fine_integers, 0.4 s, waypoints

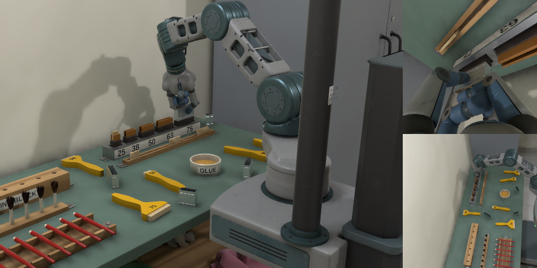R 684 -311 85, 16 -40 -90, 99 8 14, 13, tips 0 -14 156, -15 0 128, 0 18 161, 23 0 97. Base. Camera -534 1012 615, 62 -72 -33, -75 -66 2
68358,-31054,8462,18764,19755,-2647,1250,0,-1399,15637,-1507,0,12829,0,1752,16116,2287,0,9667,0,0,0

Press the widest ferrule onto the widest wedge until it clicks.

68387,-31054,8449,18763,19755,-2642,2771,0,-2145,15629,-1837,0,12505,0,2658,16116,2363,0,9847,4,0,-2
